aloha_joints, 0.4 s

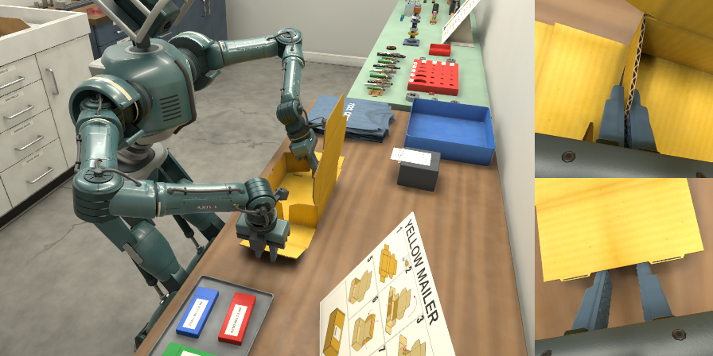R joints 86 58 -97 95 100 -72 -56, 472 -264 36, -1 25 -97, 100 1 -1, 26. L joints 99 35 -118 112 60 -65 92, 493 139 36, 45 4 -89, 7 -100 -1, 3. Torso joints 312. Base. Camera 737 -983 746, -29 79 -54, 94 34 0
[1.735, 0.606, -2.057, 1.954, 1.041, -1.132, 1.605, 0.02, 1.501, 1.011, -1.698, 1.663, 1.738, -1.249, -0.970, 0.24, 0.312, 0.000, 0.000, 0.000]

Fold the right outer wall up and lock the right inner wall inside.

[1.723, 0.598, -2.057, 1.946, 1.062, -1.097, 1.560, 0.00, 1.341, 1.038, -1.601, 1.593, 2.113, -1.056, -1.142, 0.46, 0.313, 0.000, 0.000, 0.000]
